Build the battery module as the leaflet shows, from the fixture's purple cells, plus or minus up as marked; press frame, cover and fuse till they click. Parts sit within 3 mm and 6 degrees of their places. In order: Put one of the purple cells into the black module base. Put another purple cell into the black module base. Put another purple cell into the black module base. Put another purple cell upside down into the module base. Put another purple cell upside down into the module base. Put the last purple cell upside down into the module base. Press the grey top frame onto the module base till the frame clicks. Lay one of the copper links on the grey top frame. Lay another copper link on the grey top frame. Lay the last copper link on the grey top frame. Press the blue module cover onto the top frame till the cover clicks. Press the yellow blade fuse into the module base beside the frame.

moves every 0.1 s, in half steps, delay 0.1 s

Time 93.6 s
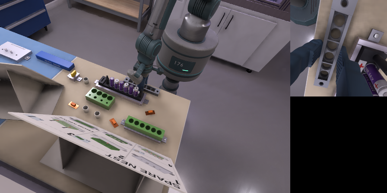C552 R516650378500600501465501406033e543501412

hold
hold
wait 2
R503484501
R498466501
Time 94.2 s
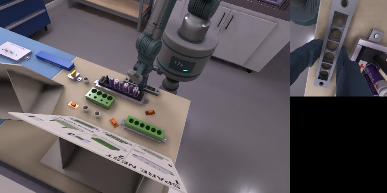C552 R517650378500600500465500406033e543501412

R487444499
R469430497
R448422494
R435422492
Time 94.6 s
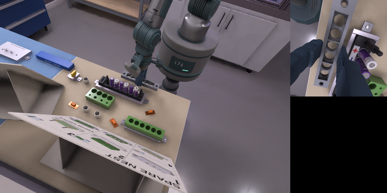C552 R512638377500600500465500406033e546496418

R435430492500500500500
R447444495
R471466496
hold
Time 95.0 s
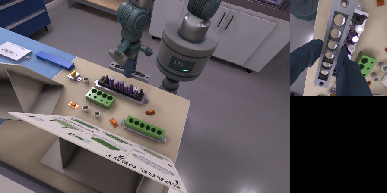C552 R499625375501600500465500406033e545493424

R503496501
hold
R503498501
R500500494
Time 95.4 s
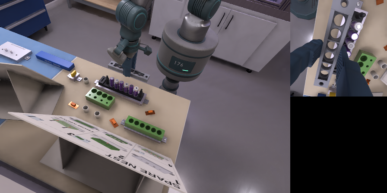C552 R499625375500600500465500406033e545493424

R496502484
R491504471
R488506462
R487510460
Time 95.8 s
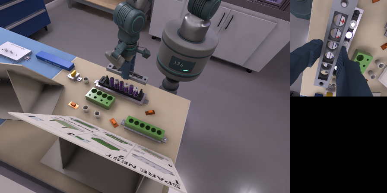C552 R497626369500600501465501406033e543496420

R490514467
R496518482
R500518496
R503516501
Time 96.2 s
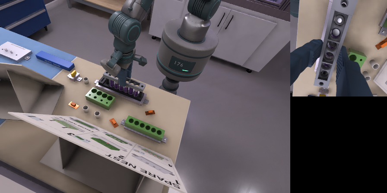C552 R495630365500600501465501406033e541499417

R503514503
R503512501
R503506501
hold
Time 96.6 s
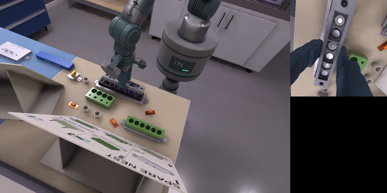C552 R495633365500600500465500406033e540501416

hold
R503498501
R503502501
R503506501
R503508501
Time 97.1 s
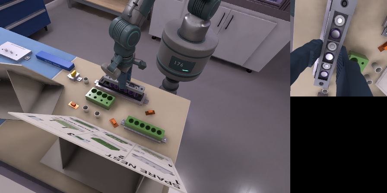C552 R495634365500600500465500406033e539501415

R501514502
R503518501
R503520501
R503520501
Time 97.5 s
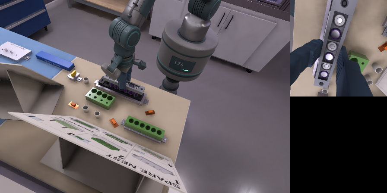C552 R495634365500600501465501406033e539502415

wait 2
R503516503
R503512503
R503506503
R503498503
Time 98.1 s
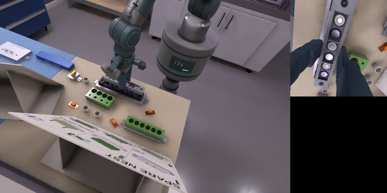C552 R495634365500600501465501406033e539502415

R503494503
R503492501
hold
hold
R503492503
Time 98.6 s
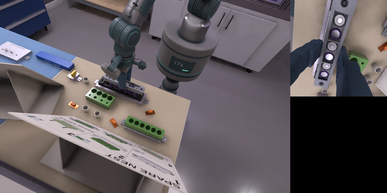C552 R495634365500600500465500406033e539501415

hold
R501496502
R501500502500500500511
hold
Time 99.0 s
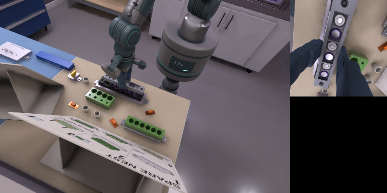C552 R495634365500600500465500406033e539501415

hold
hold
R503494501
R502484499
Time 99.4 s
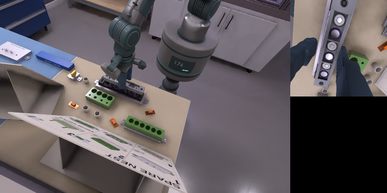C552 R495634365500600500465500406044e539501415

R499468498500500500484
R492450495498500501500
R477442490494502502500
R445458478489504504500
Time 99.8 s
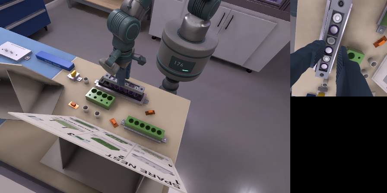C552 R493626364500600499465499406028e541499417

R418482468485504506500
R409510465483504507500
R412526465483506510500
R415536465481506511500
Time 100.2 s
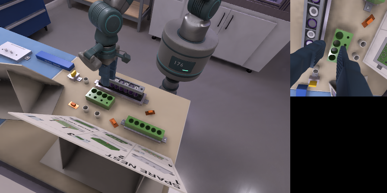C552 R476624357496599488462488408028e535502418

R415540465479506511500
R415540464479504511500
R413536465480504509500
R412530465480506510500
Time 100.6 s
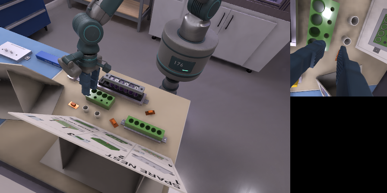C552 R458633349489596475460473412028e525513415

R424528471484506508500
R453528481490504507500
R483526493494502505500
R499514498
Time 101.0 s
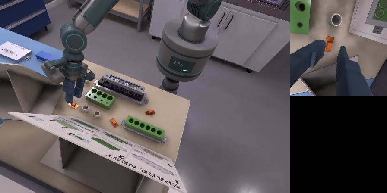C552 R444640343484593467459464416028e516525413

hold
hold
R504508502500500500491
R504520505
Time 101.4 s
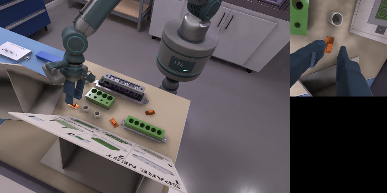C552 R444641343484593466459462417028e516526413

R504532505
R502534503
R503526500
R503514500
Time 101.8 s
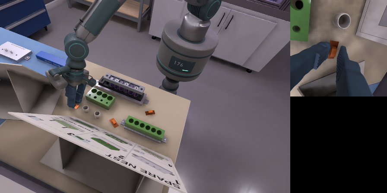C552 R444649343484593466459463417019e514530412

hold
R504500502498498501490
hold
R502498503500500500500
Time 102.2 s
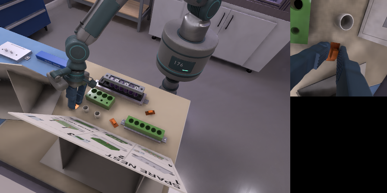C552 R444650343484592466459462417019e514531412

hold
hold
hold
hold
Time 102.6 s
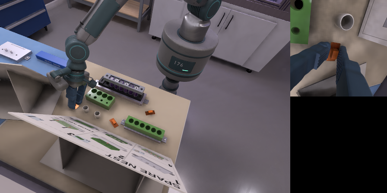C552 R444650343484593466459462417018e514531412

hold
R503498500500500500497
hold
hold
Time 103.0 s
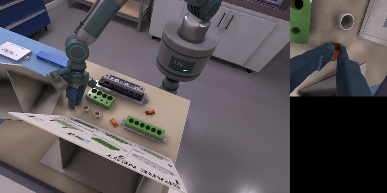C552 R444650343484593466459462417010e514531412

R504482502
R505466504
R521450514
R540444527500498500500
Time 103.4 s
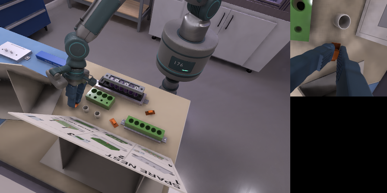C552 R445646344484593466459462417010e514529413

R563442541500496500500
R579446549500494500500
R582444552500494500500
R582440552502494499500
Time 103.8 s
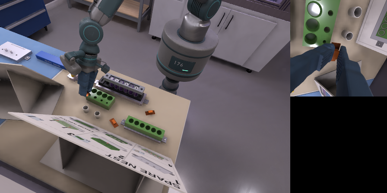C552 R458635353484592465462462416010e522513418

R580440551502494499500
R582446553502492499500
R586464556
R585486554502494499500
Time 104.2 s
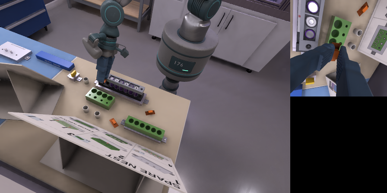C552 R477623365486592465466462414010e538494429

R564508540
R535520523
R513516510
hold
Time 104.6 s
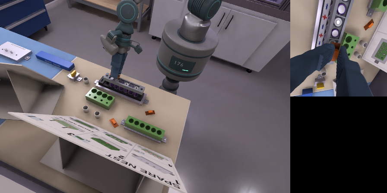C552 R486626371486593465467462413010e541491431

hold
R504496502500498500500
hold
hold
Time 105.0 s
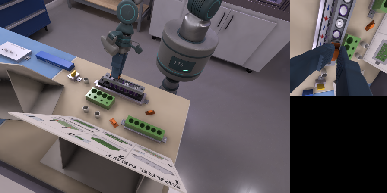C552 R486626371487593465468463413010e541492431

R503504498493500500500
R502510499488500503500
R498512501
R498510501
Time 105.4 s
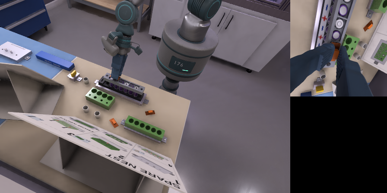C552 R486627371486591460468458415010e540492431

R499508498
R499506498
R500504500
R501502502
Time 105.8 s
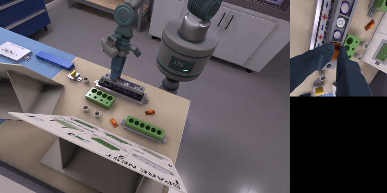C552 R485630370486591460469458415010e538494430

hold
hold
R504498502
hold
hold
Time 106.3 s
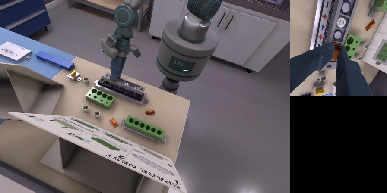C552 R485630370486591460468458415010e538494430

R503498501498500501505
hold
hold
hold
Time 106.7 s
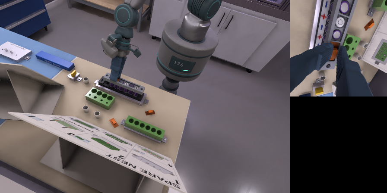C552 R485630370485590459469457416013e538494430

R502500503
R504488502
R503474498500500500523
R503454486502492499500
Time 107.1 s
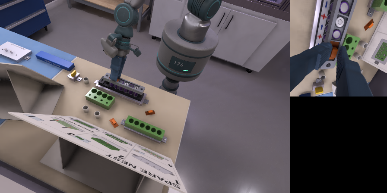C552 R485628370486590459468457415015e538493431

R507442474504484500500
R510448462505474501500
R510460451508468502500
R510478447510466502500
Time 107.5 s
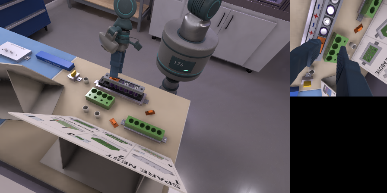C552 R486617362492592462484461409037e543491431

R510492444507464502500
R514510443506464500500
R514522445506464501500
R514530445508464501500
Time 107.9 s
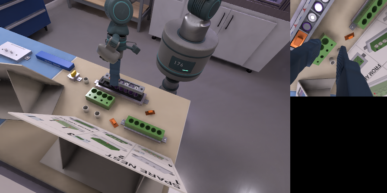C552 R488618351500594466505466406037e541495425

R512532445508464501500
R512536446506464502500
R512536447506466502500
R511538449508466501500
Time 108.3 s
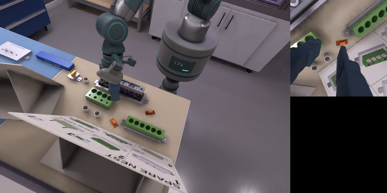C552 R490626339507596473531472409037e536504414

R511538449508466502500
R510540451506466502500
R510540457506468502500
R508540473504478502500
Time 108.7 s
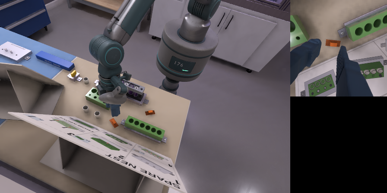C552 R492635328512597481553478418037e533516404

R505534487502490501500
R504518498
hold
hold
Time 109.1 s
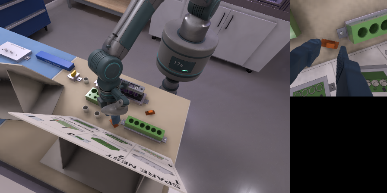C552 R493642326513598484559480422037e532524398

hold
R501508503500498500491
R500522504
R500532504
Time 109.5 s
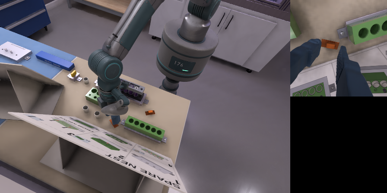C552 R492643326513598484560479422037e532524398

R502532504497500501500
R503524502
R503514502
hold
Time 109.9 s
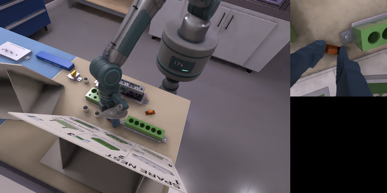C552 R492649326513598483560479423028e530527397

R502500501500500500488
hold
R501498503
hold
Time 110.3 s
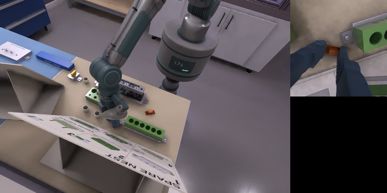C552 R492650326513598483560479423026e530528397

hold
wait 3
R503498502500500500495
hold
hold
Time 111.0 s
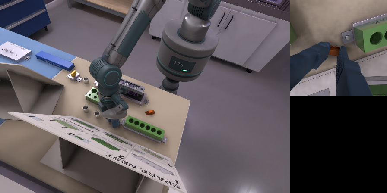C552 R492650326513598483560479423019e530528397

R503486502
R502470504
R504454516502494501500
R508444533502488501500
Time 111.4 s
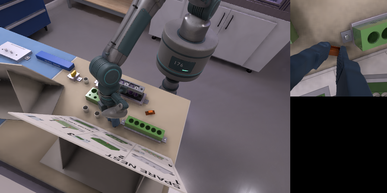C552 R492647326513598483560479423019e530526398

R513444558500480500500
R515444578500472500500
R516442586500466500500
R517438584501466498500
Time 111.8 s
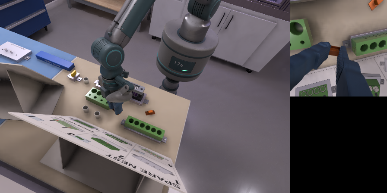C552 R494635340515598485572479434019e534511408

R517440582501466499500
R518444583503466500500
R516462588503466500500
R518484589502468499500
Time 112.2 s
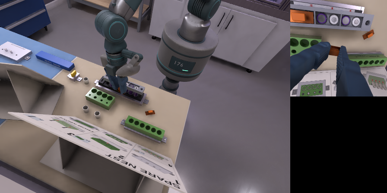C552 R497625355517598488585479451019e537502417

R512508563502478499500
R505518534502488499500
R504516512
hold
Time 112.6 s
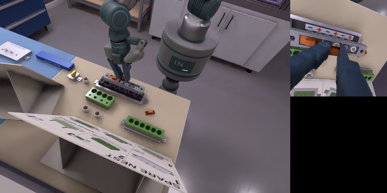C552 R499625368520598492592479466019e537499422

hold
hold
R504502503
R504508503502500499500
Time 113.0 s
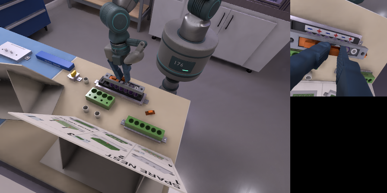C552 R499626368520598492592479466019e537498422

R503510501
R502510499
R503508496
R503506496
